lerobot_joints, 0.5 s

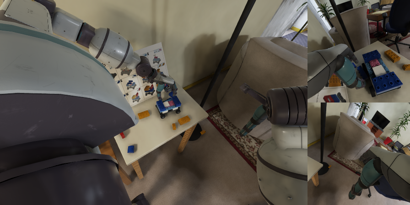R joints 56 9 -46 122 6 -115 49, 596 73 1000, 0 0 -100, 100 0 0, 119, tips 21 -14 152, 30 130 154, 6 130 155. L joints 78 91 -99 111 83 -11 13, 496 479 797, -3 -28 -96, -99 14 -1, 47, tips 21 -12 153, 21 -104 155, 8 -55 93. Torso joints 498. Base. Head 58 53. Camera 142 63 1457, 31 51 -80, 85 -52 0
{"right_j1.pos": 56.3, "right_j2.pos": 8.8, "right_j3.pos": -46.1, "right_j4.pos": 121.9, "right_j5.pos": 5.7, "right_j6.pos": -114.7, "right_j7.pos": 48.9, "right_grip.pos": 100, "right_thumb_x.pos": 21.3, "right_thumb_y.pos": -13.5, "right_thumb_z.pos": 151.9, "right_index_x.pos": 30.0, "right_index_y.pos": 129.6, "right_index_z.pos": 153.6, "right_middle_x.pos": 5.7, "right_middle_y.pos": 130.3, "right_middle_z.pos": 154.5, "left_j1.pos": 77.9, "left_j2.pos": 91.1, "left_j3.pos": -99.1, "left_j4.pos": 110.5, "left_j5.pos": 83.3, "left_j6.pos": -11.2, "left_j7.pos": 13.4, "left_grip.pos": 40, "left_thumb_x.pos": 21.1, "left_thumb_y.pos": -11.8, "left_thumb_z.pos": 153.2, "left_index_x.pos": 21.1, "left_index_y.pos": -104.2, "left_index_z.pos": 154.7, "left_middle_x.pos": 8.4, "left_middle_y.pos": -54.6, "left_middle_z.pos": 92.7, "t1.pos": 498.4, "forward.pos": 0.0, "left.pos": 0.0, "turn_left.pos": 0.0, "pan.pos": 58.5, "tilt.pos": 53.3}

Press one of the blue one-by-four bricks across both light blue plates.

{"right_j1.pos": 56.3, "right_j2.pos": 8.8, "right_j3.pos": -46.0, "right_j4.pos": 121.9, "right_j5.pos": 5.7, "right_j6.pos": -114.7, "right_j7.pos": 48.9, "right_grip.pos": 100, "right_thumb_x.pos": 21.2, "right_thumb_y.pos": -13.5, "right_thumb_z.pos": 151.9, "right_index_x.pos": 30.0, "right_index_y.pos": 129.5, "right_index_z.pos": 153.6, "right_middle_x.pos": 5.7, "right_middle_y.pos": 130.2, "right_middle_z.pos": 154.5, "left_j1.pos": 76.2, "left_j2.pos": 89.0, "left_j3.pos": -99.6, "left_j4.pos": 109.2, "left_j5.pos": 75.8, "left_j6.pos": -9.4, "left_j7.pos": 19.8, "left_grip.pos": 40, "left_thumb_x.pos": 20.7, "left_thumb_y.pos": -11.3, "left_thumb_z.pos": 153.2, "left_index_x.pos": 21.0, "left_index_y.pos": -104.4, "left_index_z.pos": 154.7, "left_middle_x.pos": 8.4, "left_middle_y.pos": -54.6, "left_middle_z.pos": 92.8, "t1.pos": 498.4, "forward.pos": 0.1, "left.pos": 0.0, "turn_left.pos": 0.0, "pan.pos": 58.5, "tilt.pos": 53.3}
